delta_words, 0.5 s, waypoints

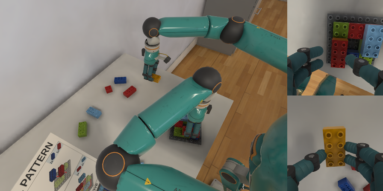R 10 549 553, -2 100 -3, -46 -3 -89, 25, tips 0 -21 145, 12 21 146, -12 21 146. L 143 552 280, -2 100 -6, 21 6 98, 34, tips 0 25 144, 12 -27 146, -12 -27 146. Base. Camera 640, -4 79 62, 100 5 0

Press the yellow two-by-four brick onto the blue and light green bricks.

R right 79 up 1 near 108 tipnear 1 ccw 49 tipright 1 close 13t500524489i500481493m500480492 L left 116 up 12 near 50 tipaway 1 open 11t500507502i500496501m500497501
